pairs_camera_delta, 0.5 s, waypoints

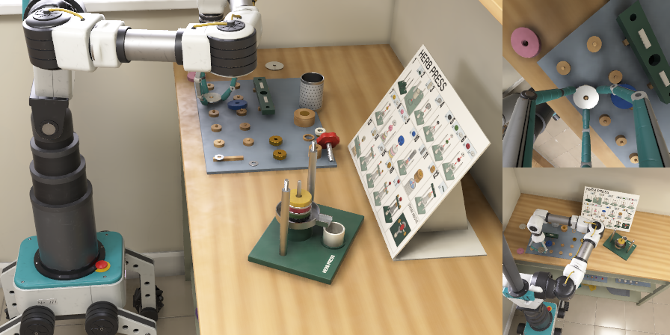R -102 -184 2097, -2 83 55, 52 48 -71, 48, tips 0 -30 199, 26 14 200, -27 15 199. Base. Camera 1025, 2 -83 -55

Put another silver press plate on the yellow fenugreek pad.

position x=+15 y=-28 z=-64 rotation rx=+0.0 ry=+1.8 rz=+1.1 grip=-15 thumb thumb_x=+0 thumb_y=+8 thumb_z=-2 index index_x=-11 index_y=-6 index_z=-3 middle middle_x=+10 middle_y=-6 middle_z=-3
